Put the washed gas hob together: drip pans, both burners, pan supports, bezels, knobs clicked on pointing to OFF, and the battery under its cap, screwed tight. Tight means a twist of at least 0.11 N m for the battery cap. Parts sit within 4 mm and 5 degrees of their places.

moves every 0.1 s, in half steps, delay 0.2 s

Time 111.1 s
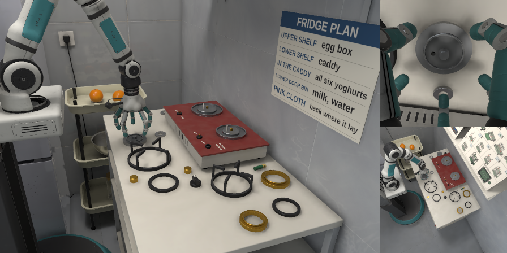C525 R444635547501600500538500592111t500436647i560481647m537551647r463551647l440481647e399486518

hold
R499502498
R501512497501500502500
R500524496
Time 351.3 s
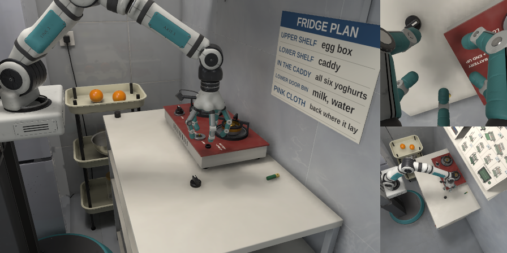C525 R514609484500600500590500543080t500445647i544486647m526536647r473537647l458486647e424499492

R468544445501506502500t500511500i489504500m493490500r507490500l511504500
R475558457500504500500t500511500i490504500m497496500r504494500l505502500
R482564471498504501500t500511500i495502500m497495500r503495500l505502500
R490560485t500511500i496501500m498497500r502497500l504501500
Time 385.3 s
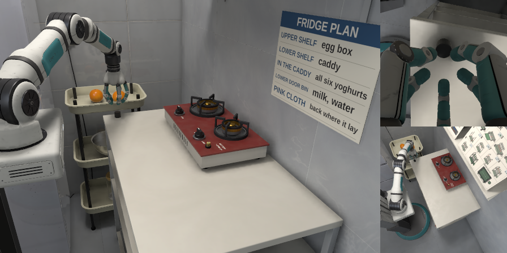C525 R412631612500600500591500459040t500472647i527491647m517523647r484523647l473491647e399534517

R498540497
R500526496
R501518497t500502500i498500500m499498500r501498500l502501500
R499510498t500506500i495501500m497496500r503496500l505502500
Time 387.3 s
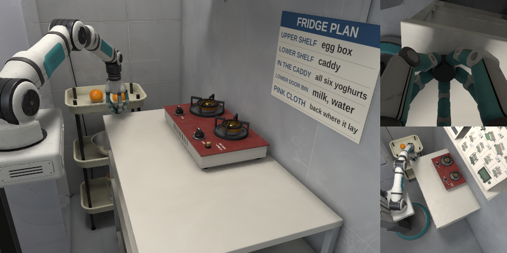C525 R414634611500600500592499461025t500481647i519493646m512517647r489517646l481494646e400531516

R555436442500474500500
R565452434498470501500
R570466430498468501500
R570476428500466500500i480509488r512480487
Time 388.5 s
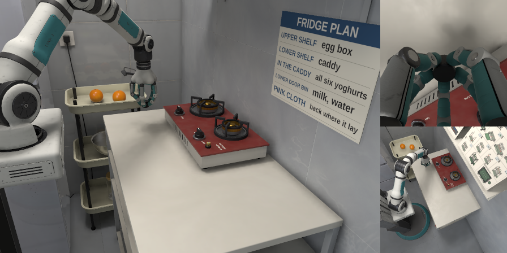C525 R457615567499600500595501530025t500481647i519494646m512517647r488517646l481494646e416500488

R574498425500466500500
R574498425499466498500l520508488
R571498425499464498500
R571496425500464500500
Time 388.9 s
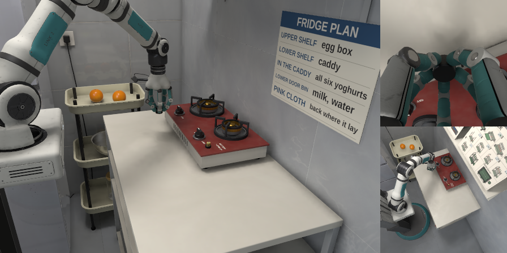C525 R473615550500600500584500554025t500481647i519494646m512517647r488517646l481494646e423497480

R574496425500466500500
R574498425500466500500
R574500425499466498500
R572500427499466498500
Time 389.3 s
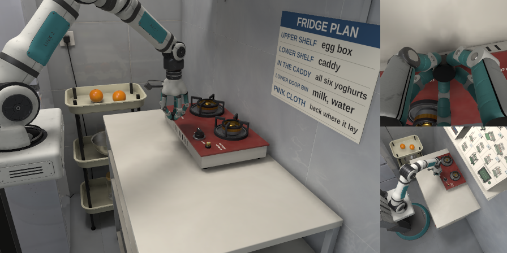C525 R490614534499600500566500575025t500481647i519494646m512517647r488517646l481494646e429496473

R572502427500466500500
R571506425500466500500
R570512428499466498500
R563516435499468498500
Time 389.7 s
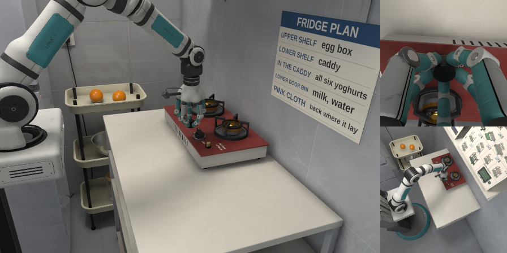C525 R506615517499600500544500590025t500481647i519494646m512517647r488517646l481494646e437498467

R544520453499478498500
R523520473499490498500m487479485r512480486
R510510489500496500500
R500502496
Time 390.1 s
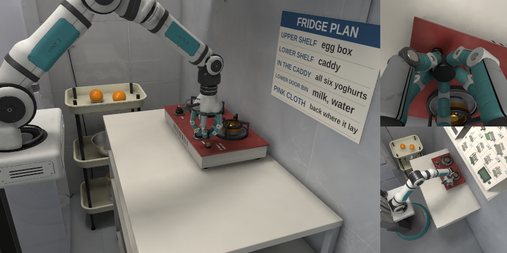C525 R518620505499600500526501597025t500481647i519494646m512517647r488517646l481494646e443502465

hold
R499498498501500497500
R499498498
hold
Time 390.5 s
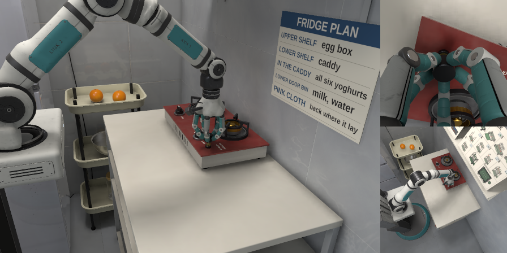C525 R519621505499600500525501597024t500481647i519494646m512517646r488517646l481494646e443502464

hold
R499502498
R498508497
R498510497
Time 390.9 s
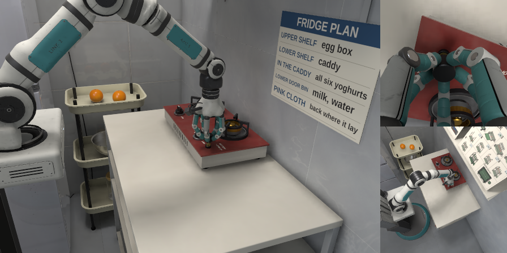C525 R519621505500600500525500597024t500481647i519494646m512517646r488517646l481494646e443502465

R498508497
R498508497
R498510497
R499510498
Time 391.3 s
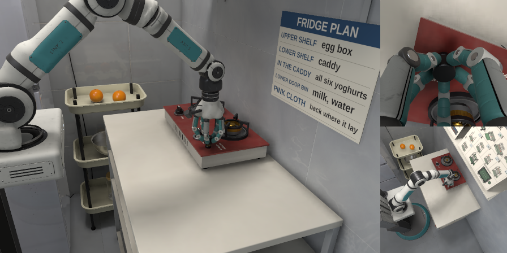C525 R518624504500600500525500597024t500481647i519494646m512517646r488517646l481494646e444503465

R501508497i481510488l521507488
R501508497
R498506497
hold
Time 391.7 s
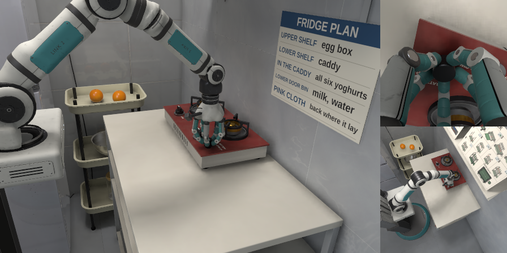C525 R519626504500600500525500597024t500481647i519494646m512517646r488517646l481494646e445504465

hold
R499500498500542500500i481509488m488480486r511480487l520507488
R499500498501584502500t500515492i482509489m488481487r511481488l519507489
R498500497501596502500i483509489l518506489
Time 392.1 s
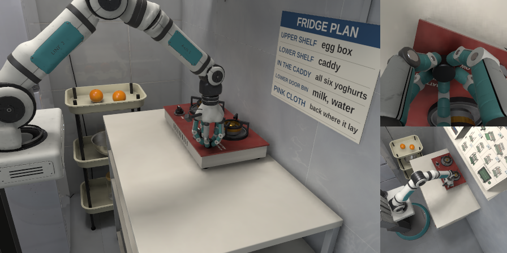C525 R519626504500600500537500593024t500481647i519494646m512517646r488517646l481494646e445505465

R498500497500598500500t500514492i483509490m489482488r510482489l518506490
R499500498500598500500i484508490
R499500498500598500500r510483489l517506490
R498500497500600500500
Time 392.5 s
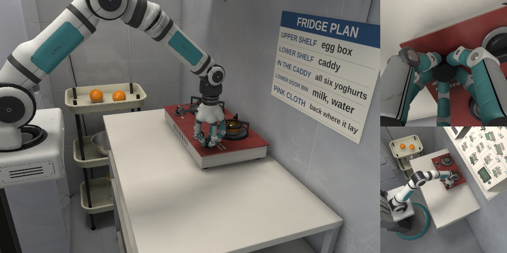C525 R519626505500600500590500543025t500481647i519494646m512517646r488517646l481494646e445505465

R498500497500600500500
R500500496500598500500t500513493i484508491m489483489r509483490l517506491
R500498496500598500500
R500498496500598500500
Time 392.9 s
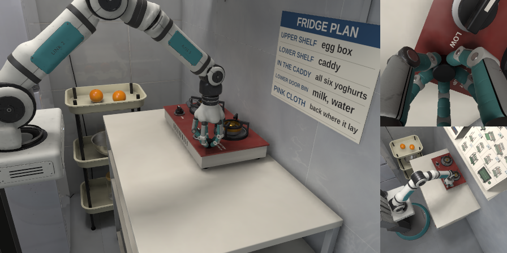C525 R519626505500600500595500470025t500481646i519494646m513517646r488517646l481494646e445505465

R500500496500598500500
R498498497500598500500
R498498497500598500500
R498498497500598500500
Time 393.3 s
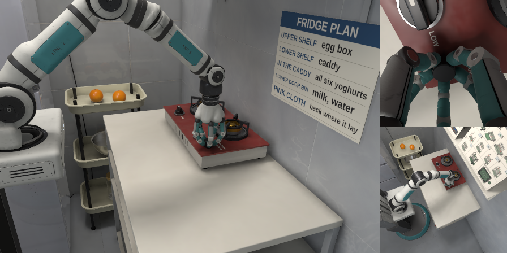C525 R519626505500600500549500413025t500481647i519494646m512517646r488517646l481494646e445505465

R497498495500598500500
R497498495500598500500
R497498495500598500500
R497498495500598500500
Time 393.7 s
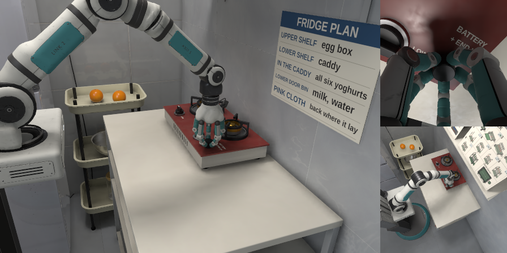C525 R519627505500600500476500403025t500480647i519494646m513517646r488517646l481494646e445505465

R497498495500592500500
R497498495500558500500
hold
hold
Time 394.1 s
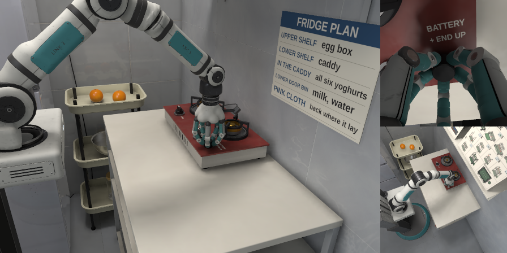C525 R519627505500600500424500435025t500480647i519494646m512517646r488516646l480494647e445504465

hold
Rt500507497i492505496m495491496r505492496l509503496
R497500495t500500501i499500500m500499500r500499500l501500500
Rt500499500i501500500m500501500r500501500l499500500
R498502497500492500500m500501500r500501500
R498502497500456500500t500500498i501501499m500501499r499501499l499500499
R498500497500418500500t500499499m501501499
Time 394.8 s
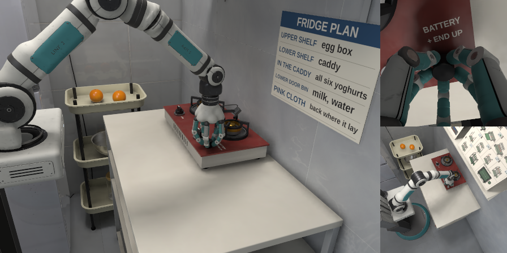C525 R519626505500600500424501435028t500478648i521492647m513518647r487518647l479493647e445505465

R498498497500402500500t500495499i505499499m504504499r497504499l496499499
R498498497500400500500t500495499i506498500m503504500r497504500l496499500
R499498498500398500500t500496500m502503501
R499498498500398500500t500499501i502499501
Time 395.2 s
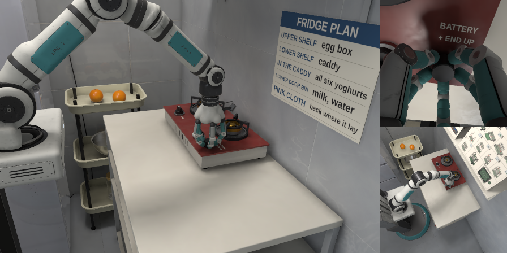C525 R518627504500600500475500403033t500475646i523493646m515520646r486519646l477492646e445505465

R499498498500398500500
R501496497500398500500t500501500i499500500
R501496497500400500500
R499498498502400499500
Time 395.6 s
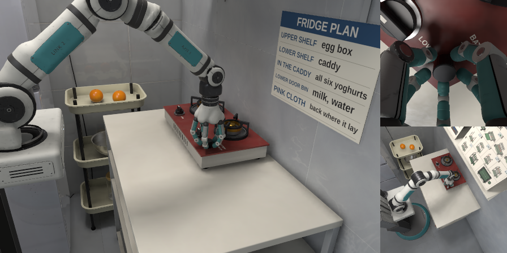C525 R518627504500600500551500414038t500473647i527492647m516522647r484522646l475492647e445505465

R499498498502398499500
R498498497500398500500
R498498497500400500500
R499498498500400500500
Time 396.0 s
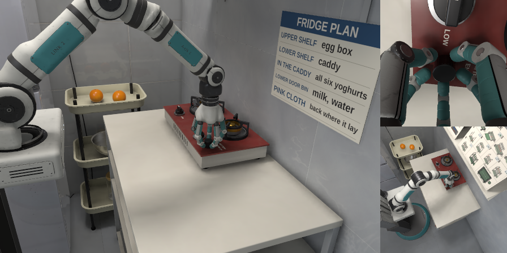C525 R519627504500600500597500475038t500473647i526492647m516522647r484522646l475492647e445505465

R499498498500398500500
R499498498500398500500
R499498498500400500500
R499498498500400500500
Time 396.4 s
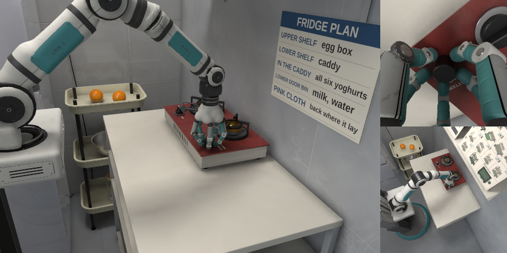C525 R518627504500600500587500550038t500473647i526492646m516522647r484522646l475492647e445505465

R499498498500398500500
R500498496500398500500
R500498496500398500500
R499498498500400500500
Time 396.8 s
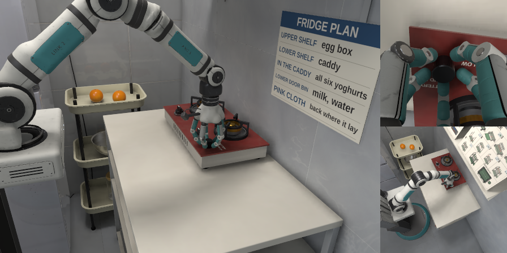C525 R518627505500600500526500596038t500473647i526492646m516522647r484522646l475492647e445505465

R499498498500400500500
R499498498500398500500
R499498498502398499500
R499498498502398499500
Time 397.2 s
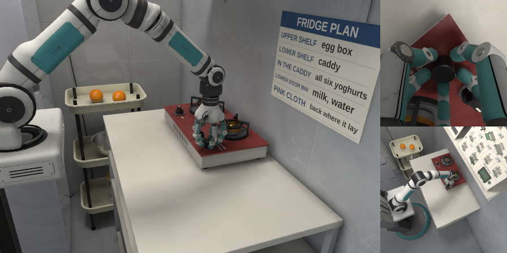C525 R519627504500600499451500587038t500473647i526492646m516522647r484522646l475492647e445505466

R498496497500400500500
R498498497500400500500
R499498498500398500500
R499498498500406500500t500502500i499500500m499498500r500500501l501501500
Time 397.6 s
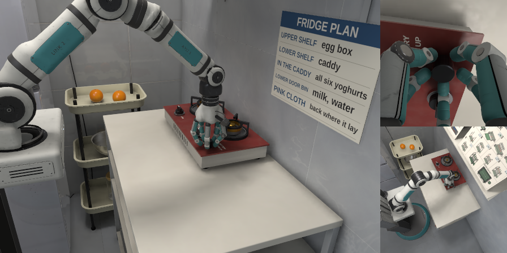C525 R518627504500600500404500527038t500473647i526492646m516522647r484522646l475492647e445505465

R499498498502442499500t500505500i495501500m497495500r502497501l505502500
R498500497
R500500496500498500500t500505500i495502500m496495500r503496500l505501500
Rt500501500i495502500m496495500r504495500l505502500
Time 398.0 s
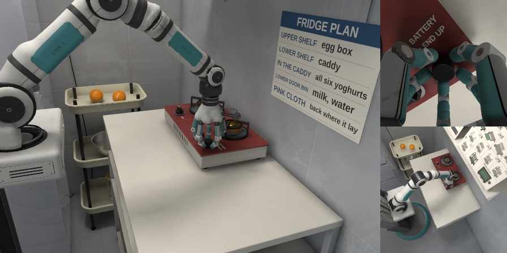C525 R519627505500600500404500473034t500476647i524492647m515520647r484521647l477493647e445505465

Ri495502500m496495500r504495500l501500500
Rt500499500i499500500m499499499r504495500
R498500497500508500500t500505498i495502497m496494496r503496497l507502497
R499500498500544500500t500510495i488504493m492489492r507491493l515505493
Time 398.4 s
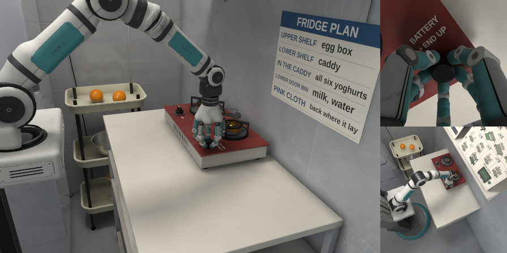C525 R519627504500600500404500473027t500477647i520493648m512517648r487517648l478493648e445505465

R499500498500582500500t500515493i482507490m488484489r511486489l521507489
R499498498500598500500t500514493i482507490r510485489l520506489
R498496497500600500500
R498496497500602500500m488484489
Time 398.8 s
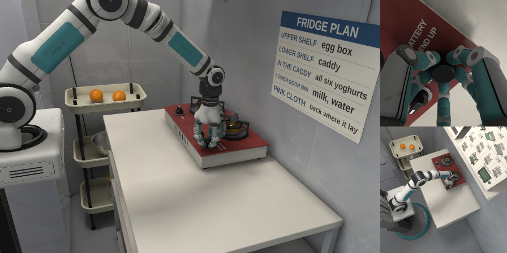C525 R519627504500600500401500515024t500479646i519493646m512516647r489517647l480494647e445505466

R498496497500602500500
R498496497500600500500r509484490
R498496497500602500500
R498496497500602500500
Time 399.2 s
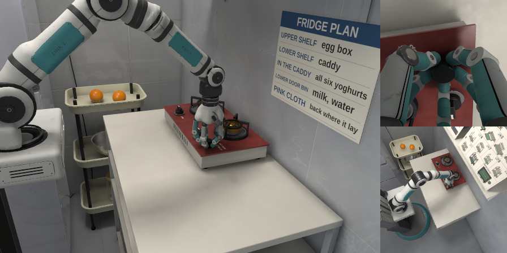C525 R519627505500600500440500580024t500479646i519493646m512516647r488517646l480494647e445505466

R500496496500602500500
R500496496500602500500
R500496496500600500500
R500496496500600500500
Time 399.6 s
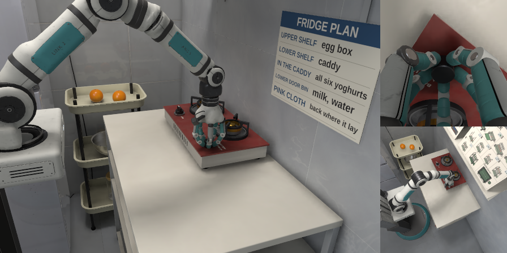C525 R519627505500600500514500599024t500480646i519494646m511516647r488517646l480494647e445505466

R500496496500602500500
R498496497500602500500
R497496495500602500500
R497496495500602500500
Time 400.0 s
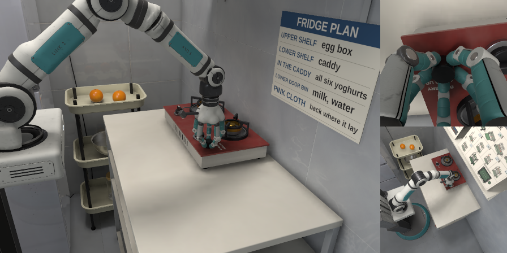C525 R519627505500600500580500560024t500480646i519493646m512516647r488517646l480494647e445505466

R497496495500602500500
R497496495500602500500
R497496495500600500500
R497496495500600500500
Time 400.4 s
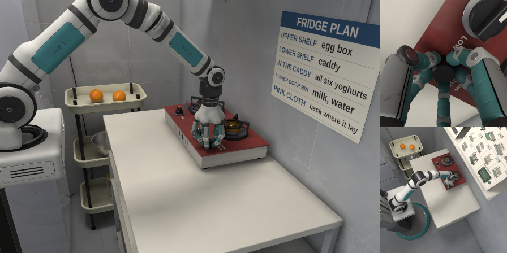C525 R519628505500600500599500486024t500480646i519493646m512516647r488517646l480494647e445505466

R497494495500602500500
R497494495500602500500
R497496495500602500500
R498494497500602500500t500512494i483507490r508483490l520505489
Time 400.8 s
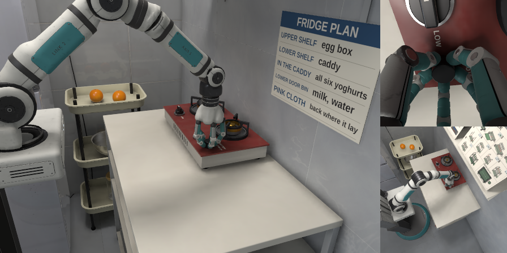C525 R519628505500600500561500421024t500480646i519493646m512516647r488517646l480494647e445505465

R498494497500602500500
R496494498500600500500
R496494498500600500500
R498494497500602500500
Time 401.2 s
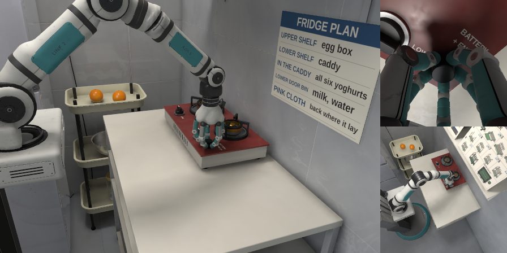C525 R519628504500600500487500401024t500479646i519493646m512516647r488516646l480493647e445505465

R498494497500594500500
R498494497500558500500
R498494497500520500500
hold
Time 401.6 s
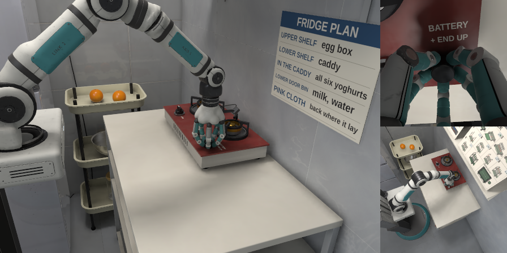C525 R519628504500600500426500433024t500479646i519493646m511516647r488516646l480493647e445505465

hold
Rt500507497i491504495m494492495r504492496l510503495
R498496497t500499500i499500500m500499500r500499500l501500500
Ri501500500m500501500r500501500l499500500
R499498498500492500500m500501500r500501500
R499498498500456500500t500500499i501500499m500501499r500501499l500500499
R499498498500418500500t500499499m501501499r499501499l500500499
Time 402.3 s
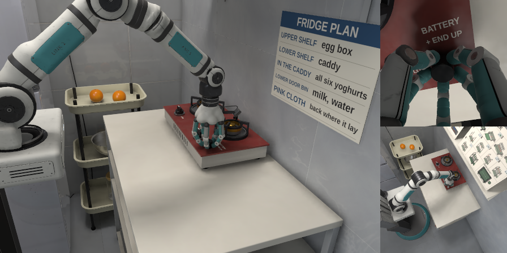C525 R519627504500600500424500435028t500477647i521492647m512517647r487517647l478492648e445505466

R499498498500402500500t500495499i505498499m504504499r497504499l495499499
R499498498500400500500t500495500i504499500m505505500r497504500l496499500
R498498497501400502500t500497500m503504500
R498498497501400502500l499500500
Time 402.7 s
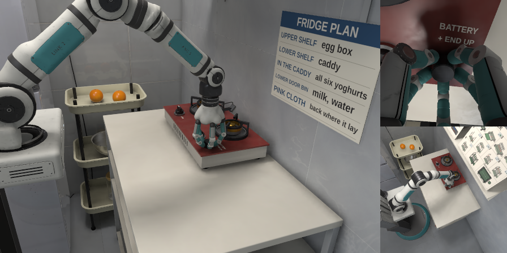C525 R519628504500600500475500403033t500474646i523492646m514519646r486519646l476492647e445505466

R499498498502398499500t500501500
R499498498502398499500
R499498498500400500500
R499498498500400500500
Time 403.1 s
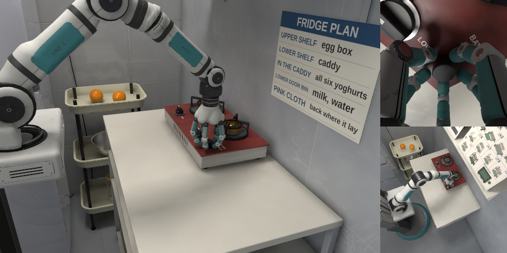C525 R519628504500600500550500414038t500473646i525492646m516522646r484522646l474491647e445505465

R499498498500398500500
R500496496500398500500
R498496497500400500500
R499498498500400500500
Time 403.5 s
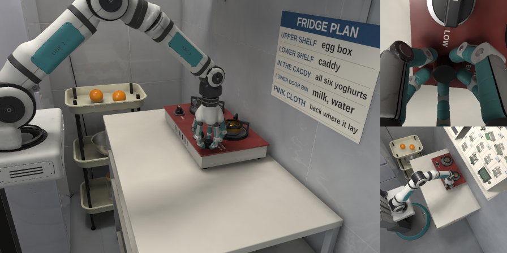C525 R519628504500600500597500474038t500473646i525492646m516522646r484522646l474492647e445505465

R499498498500398500500
R499498498500398500500
R499498498500400500500
R499498498500400500500
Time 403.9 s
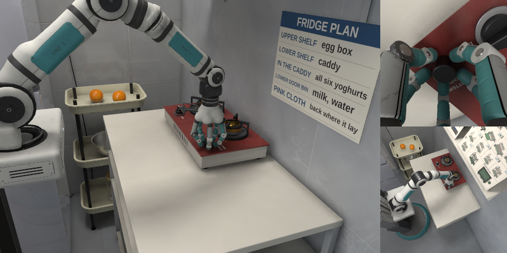C525 R518627504500600500587500549038t500473646i525492646m516522646r484522646l474492647e445505466

R498498497500400500500
R498498497500400500500
R501498497500398500500
R501498497500398500500
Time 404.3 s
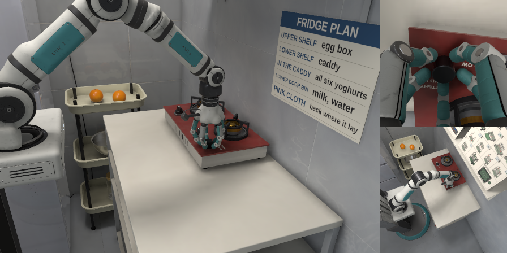C525 R518628504500600500528500596038t500473646i525492646m516522646r484522646l474492647e445505466

R499498498500404500500t500501500i499500500m499499500r501500500l501501500
R499498498500438500500t500504500i496501500m497496500r503497500l505502500
R499500498
R498500497t500504500i496502500m497496500r502496500l505501500
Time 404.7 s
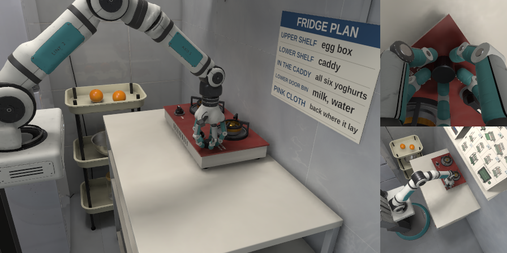C525 R519628504500600500457500590037t500474646i525492646m516522646r484522646l475492647e445505466

Rt500504500i496502500m497496500r503496500l505501500
Rt500504500i496502500m497496500r503496500l501500500
Rt500499500i495501500m500499500r500501500
R498498497500504500500t500502499i496501498m497496498r503496498l506502497
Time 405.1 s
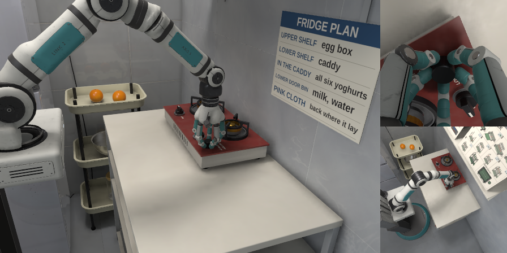C525 R519628504500600499454501589028t500478647i520494647m513518647r487518647l479493648e445505466

R499500498500538500500t500507496i491503495m493491494r507490494l513504494
R499498498500578500500t500510495i488504492m492488492r509488492l516505492
R499498498500598500500i487505492m491488492r509488492l516504492
R498498497500600500500t500510496i486505492m490487492r509487492l518504491
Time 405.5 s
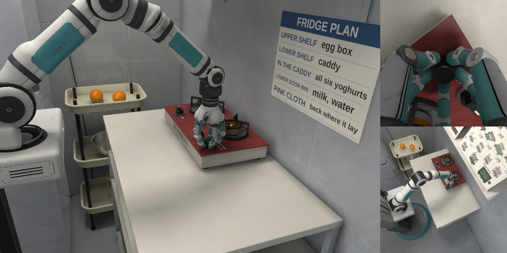C525 R518628504500600499482501598026t500479646i519494646m512516646r487518647l479494647e445505466

R498496497502600499500t500511494i484506490m488486490r510485490l519505489
R500496496502602499500l520505489
R500496496500602500500t500511494
R500496496500600500500m487486490l520504490
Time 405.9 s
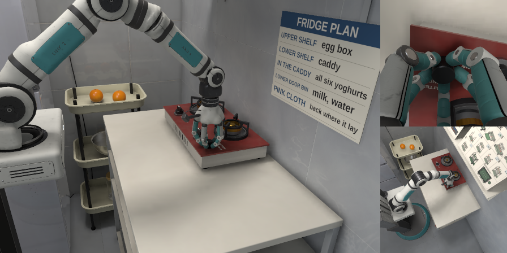C525 R518628505500600500556500583025t500480646i518494646m513516646r488518646l480495647e445505466

R500496496500600500500i484507491
R500496496500602500500
R500496496500602500500
R498496497500600500500
